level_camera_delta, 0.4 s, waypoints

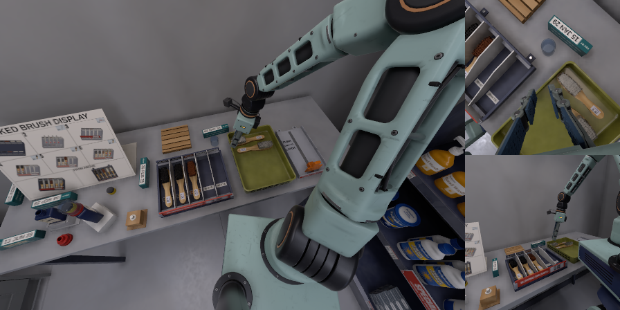R 11 577 434, -24 97 6, 26 1 97, 28. Base. Camera 696, 0 85 53, 100 0 0

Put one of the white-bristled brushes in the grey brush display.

R583525576501443505500
